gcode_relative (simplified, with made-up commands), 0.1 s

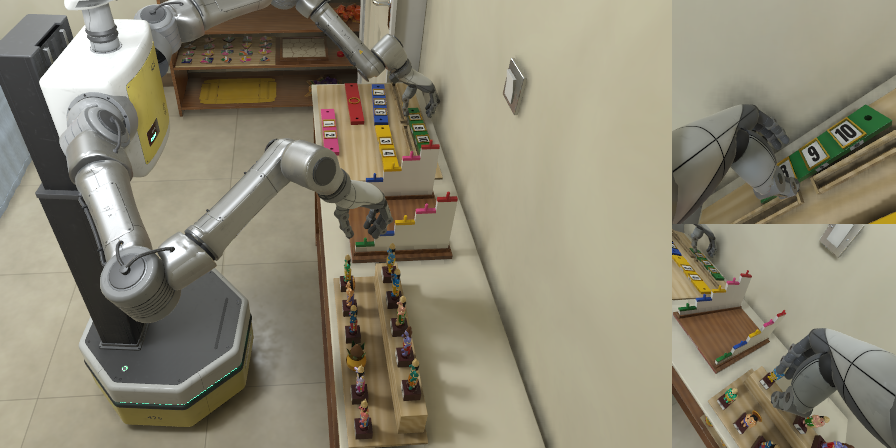R 631 -337 236, 0 0 -100, 90 44 0, 28, tips 15 29 134, 25 72 135, 6 73 135, -11 73 131. L 816 393 57, 0 0 -100, -99 -13 0, 55, tips 13 -15 134, 25 -87 136, 6 -86 136, -11 -87 131. Base. Camera 605 -1189 1045, -2 73 -68, 100 4 1

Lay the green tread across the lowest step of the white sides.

T1 G91 G1 X0.0 Y0.0 Z0.0 A0.0 B0.0 C0.0 S28.1
T2 G91 G1 X-0.3 Y-0.2 Z-4.0 A0.0 B0.0 C0.0 S54.5
